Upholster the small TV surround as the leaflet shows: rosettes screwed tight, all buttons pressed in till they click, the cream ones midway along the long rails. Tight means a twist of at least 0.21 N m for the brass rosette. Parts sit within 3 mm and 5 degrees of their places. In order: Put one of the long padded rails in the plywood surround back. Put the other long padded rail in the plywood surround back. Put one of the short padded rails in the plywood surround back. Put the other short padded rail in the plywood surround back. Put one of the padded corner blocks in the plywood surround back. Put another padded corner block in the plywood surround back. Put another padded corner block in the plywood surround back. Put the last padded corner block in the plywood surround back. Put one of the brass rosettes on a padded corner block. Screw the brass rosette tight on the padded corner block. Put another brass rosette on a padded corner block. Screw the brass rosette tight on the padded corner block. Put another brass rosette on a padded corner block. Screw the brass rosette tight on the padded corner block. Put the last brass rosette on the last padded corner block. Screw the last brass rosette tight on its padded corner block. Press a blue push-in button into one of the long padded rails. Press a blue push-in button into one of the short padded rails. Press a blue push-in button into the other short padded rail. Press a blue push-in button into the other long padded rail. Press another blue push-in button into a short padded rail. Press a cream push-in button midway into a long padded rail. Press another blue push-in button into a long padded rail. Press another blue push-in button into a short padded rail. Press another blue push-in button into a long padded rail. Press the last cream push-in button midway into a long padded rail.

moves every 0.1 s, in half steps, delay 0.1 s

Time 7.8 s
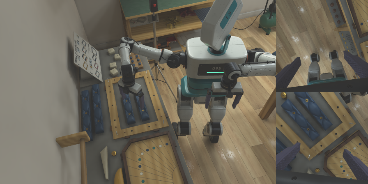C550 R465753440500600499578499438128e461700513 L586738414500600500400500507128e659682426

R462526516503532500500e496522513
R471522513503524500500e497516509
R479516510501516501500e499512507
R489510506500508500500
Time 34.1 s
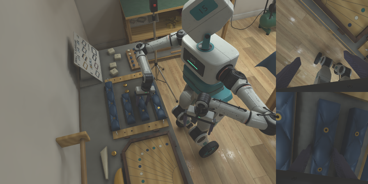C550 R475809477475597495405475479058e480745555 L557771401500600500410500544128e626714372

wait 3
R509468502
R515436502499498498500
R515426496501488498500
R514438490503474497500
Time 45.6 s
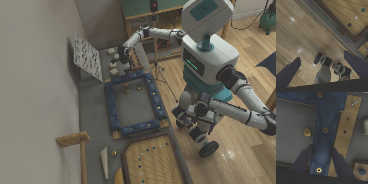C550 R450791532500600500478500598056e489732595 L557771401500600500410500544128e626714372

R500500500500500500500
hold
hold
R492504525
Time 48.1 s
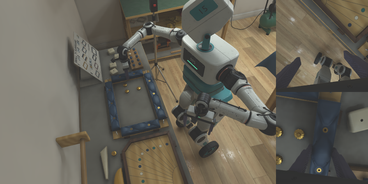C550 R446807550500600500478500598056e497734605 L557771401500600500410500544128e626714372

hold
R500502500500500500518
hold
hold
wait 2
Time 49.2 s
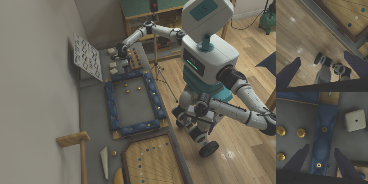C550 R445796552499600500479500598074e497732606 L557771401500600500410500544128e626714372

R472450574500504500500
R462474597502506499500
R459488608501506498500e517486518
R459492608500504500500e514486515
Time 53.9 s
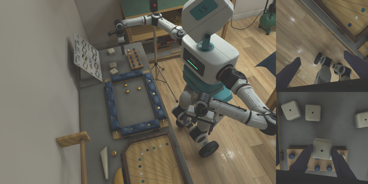C550 R444785599499600501485499599056e518723623 L557771401500600500410500544128e626714372

R599504430497494497500e550486526
R599508430497494497500e545494521
R595510431498496499500
R594512433499496498500
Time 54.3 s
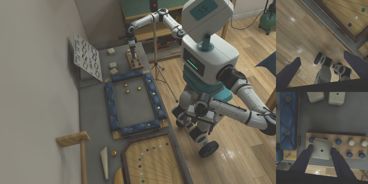C550 R463785586499600501482499598056e526721627 L557771401500600500410500544128e626714372

R582510443499496496500
R562508454497496497500
R538506471
R515504488
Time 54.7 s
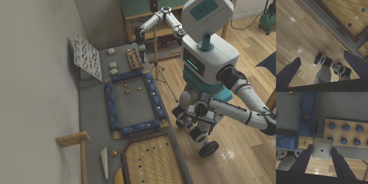C550 R480787574499600501479499598056e532719628 L557771401500600500410500544128e626714372

hold
hold
R501500496
R507502471
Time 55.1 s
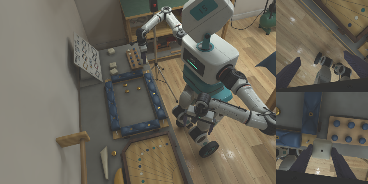C550 R482788572500600500479500598056e532719628 L557771401500600500410500544128e626714372

R511504447
R513508439
R512514445
R506520469
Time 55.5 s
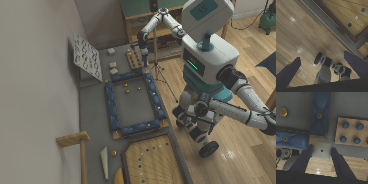C550 R484789561500600500479500598056e522722625 L557771401500600500410500544128e626714372

R502524491
R500528500
R500530500
R500532500
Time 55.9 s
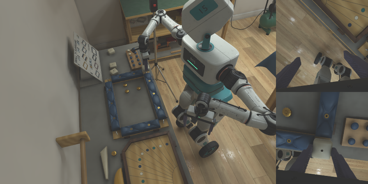C550 R485794559500600500479500598056e521722624 L557771401500600500410500544128e626714372

R500532500
R500520500
hold
R500500500
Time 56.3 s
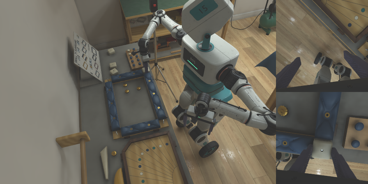C550 R485800559500600500479500598056e520722624 L557771401500600500410500544128e626714372

hold
R498500501500500500510
R500500500500500500508
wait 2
R499500498500500500500
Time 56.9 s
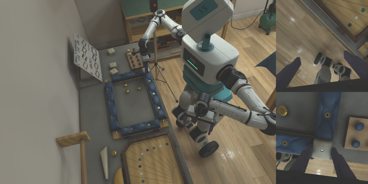C550 R485800559500600500479500598063e521722624 L557771401500600500410500544128e626714372

hold
hold
hold
R499482498
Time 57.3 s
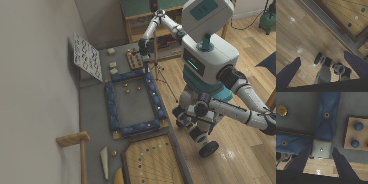C550 R485800559500600500479500598063e520722624 L557771401500600500410500544128e626714372

R499462498
R500456500
R501464502
R500480500
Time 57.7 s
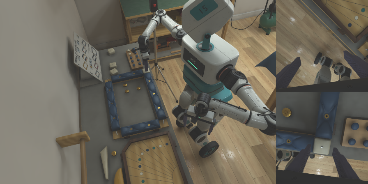C550 R485792559500600500479500598064e521722624 L557771401500600500410500544128e626714372

R502494499
hold
hold
B500500501
B500500511
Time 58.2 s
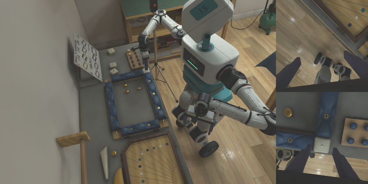C550 R485791559500600500479500598064e521722624 L557771401500600500410500544128e626714372

B500500527
R500500498 L502500500 B500500544
B500500555
R500500498 L502500500 B500500558
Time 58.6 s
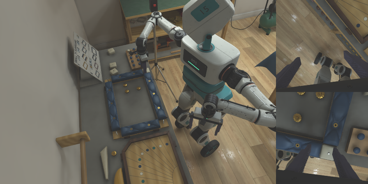C550 R480791548500600500469500595064e512722618 L568771398500600500406500535128e636714375

B500500554
B500500544
B500500528
R500500502 L498500500
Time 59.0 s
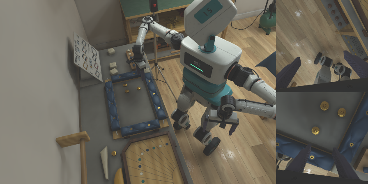C550 R475791530500600500455500589064e495722603 L585771395500600500402500520128e657714384

R500500504
L498500500
R500500500
hold
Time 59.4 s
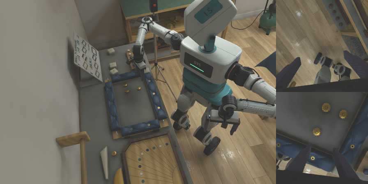C550 R475791529500600500455500589064e494722602 L585771395500600500402500519128e659714384

hold
R480496530504514502510
R458494560508528506500
R442492586510538508500
R433490600512544510500
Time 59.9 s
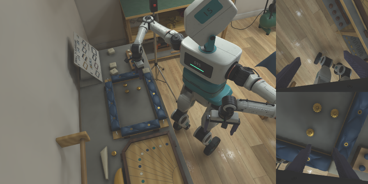C550 R469790538497600504467495594064e499719606 L585771395500600500402500519128e659714384

R427490606514548512500
R427490608514550514500e528494518
R427492608512548516500
R425494608512548518500
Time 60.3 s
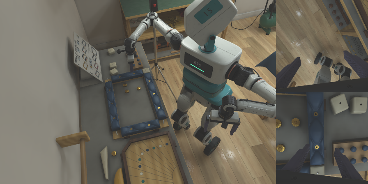C550 R453788562492598515505485599074e506717610 L585771395500600500402500519128e659714384

R427496608512548520500
R425496608510548520500
R425500608508546522500
R425504608508546524500
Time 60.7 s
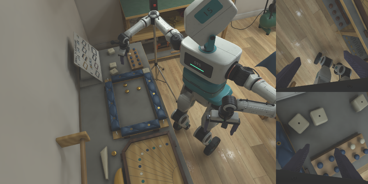C550 R439787583488596526538481591074e507715611 L585771395500600500402500519128e659714384

R425506608508546526500e488508494
R425510606508544526500e480514490
R425512604508544528500e478516488
R427514604508542528500
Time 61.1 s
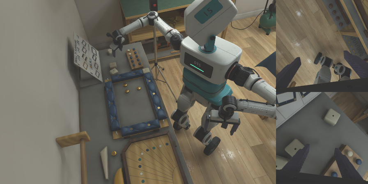C550 R423789607482592536570486570074e505716609 L585771395500600500402500519128e659714384

R431524596506536526500
R440536584504528522500
R458546560502516514500
R474546538502504508500
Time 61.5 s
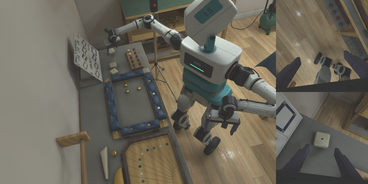C550 R408795631478586546589498546074e495721603 L585771395500600500402500519128e659714384

R486530516502500504500
R494510502
hold
hold
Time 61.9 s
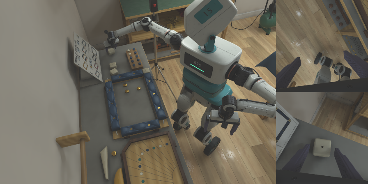C550 R405800634476585547589500545074e494722602 L585771395500600500402500519128e659714384

R498514506
R496524512
R494524512
R494518510
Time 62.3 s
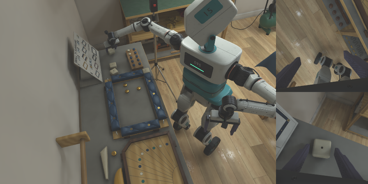C550 R405804636476585547589500545074e492724601 L585771395500600500402500519128e659714384

hold
hold
R500500500
R500500500500500500460
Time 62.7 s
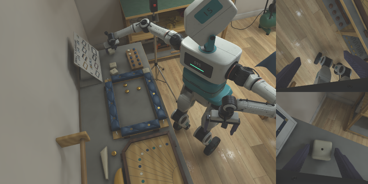C550 R404805637476585547589500545074e492724600 L585771395500600500402500519128e659714384

R500500500500500500460
R500500500500500500460
R500500500500500500460
R500500500500500500490
R500500500500500500490
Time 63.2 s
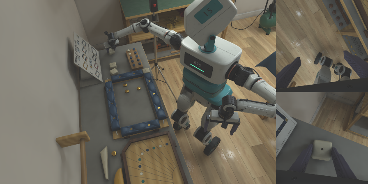C550 R404805637476585547589500545056e492724600 L585771395500600500402500519128e659714384

R500500500500500500490
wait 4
R508472484
R516442466
R522424452500498500500
R524426438498496498500
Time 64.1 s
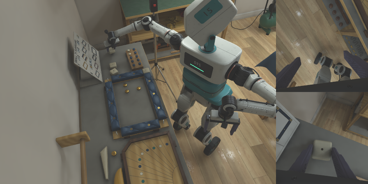C550 R407795630475585546589500546056e497720604 L585771395500600500402500519128e659714384

R524446414498490496500
R521468392496482494500
R519482378496478494500e500508502
R517490372494476494500
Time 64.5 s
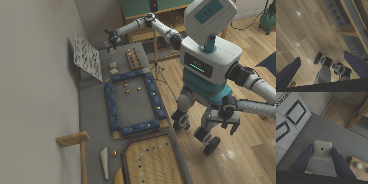C550 R412786608473587542583499556056e500719607 L585771395500600500402500519128e659714384

R517494370494474494500
R519494370494474494500
R519494368496474494500
R519496368496474496500
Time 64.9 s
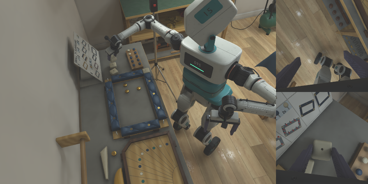C550 R416784580469589533570498572056e496721604 L585771395500600500402500519128e659714384

R517496370496474496500
R517496372496474496500
R517498370496476498500
R519500370496476500500
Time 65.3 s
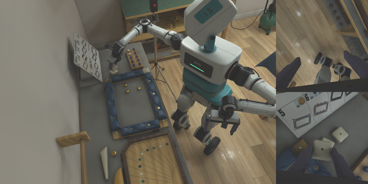C550 R420784551465590524555499584056e487725596 L585771395500600500402500519128e659714384

R519500372498474500500
R517500372498474500500
R517502370498474500500e456516430
R517502372498474502500
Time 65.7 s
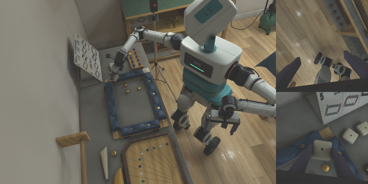C550 R424784522461591516537500593056e477730581 L585771395500600500402500519128e659714384

R517502372498474502500
R519506372498474502500
R517504372498474504500
R519504372498474504500
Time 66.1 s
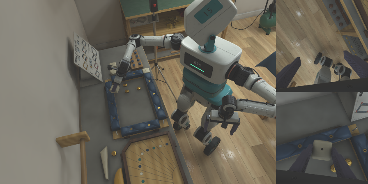C550 R428785494457590507518501598056e470734562 L585771395500600500402500519128e659714384

R519504372498474506500
R519506372498474506500
R519506370500474506500
R517506372500474506500e503498402
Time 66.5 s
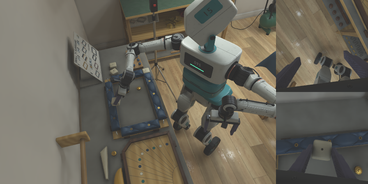C550 R432786465453588499499501600056e468736541 L585771395500600500402500519128e659714384

R517504374500476508500
R517506380498476508500
R513506400498480506500
R510504428498486504500
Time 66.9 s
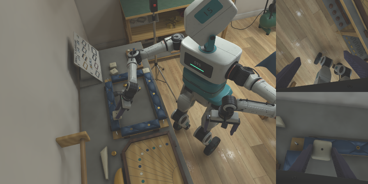C550 R436787439450586491482500598056e471736521 L585771395500600500402500519128e659714384

R504500464498492504500
R502500490
R500500500
hold
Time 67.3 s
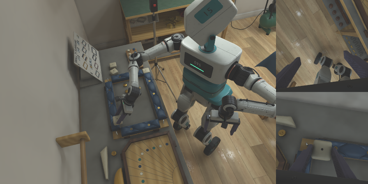C550 R436787435449585488478500598056e472736517 L585771395500600500402500519128e659714384

R498500496
R494502472
R490504446
R490506432502500500500
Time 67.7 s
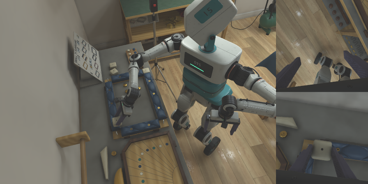C550 R435788429449585489479500598056e474735511 L585771395500600500402500519128e659714384

R490506434
R492514456
R496522482
R498528496
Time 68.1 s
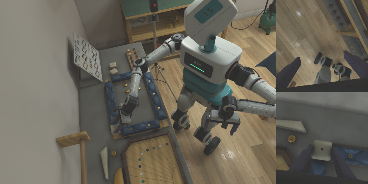C550 R433790419449586490479499598056e480734501 L585771395500600500402500519128e659714384

R500530500
R500532500
R500532500
R500522500
